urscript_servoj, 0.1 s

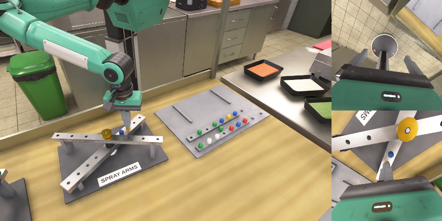R joints 41 90 -57 106 -95 74 -105, 442 -563 76, 1 0 -100, -85 -53 -1, 0. L joints 111 24 -81 123 -65 94 -79, 370 27 353, 1 0 -100, 0 -100 0, 110. Torso joints 713. Base. Camera 823 -899 549, -42 64 -65, 83 56 1
servoj([0.7128, 1.5621, -0.9919, 1.8559, -1.6600, 1.2949, -1.8279]) # right
rq_move(255) # right
servoj([1.9311, 0.4181, -1.4105, 2.1404, -1.1371, 1.6385, -1.3769]) # left
rq_move(0) # left
set_torso([0.713])
set_base([0.000, 0.000, 0.0000])

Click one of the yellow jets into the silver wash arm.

servoj([0.6933, 1.5413, -1.0076, 1.8327, -1.6760, 1.2668, -1.8318]) # right
rq_move(254) # right
servoj([1.9298, 0.4110, -1.4135, 2.1302, -1.1389, 1.6400, -1.3805]) # left
set_base([0.000, 0.000, 0.0001])
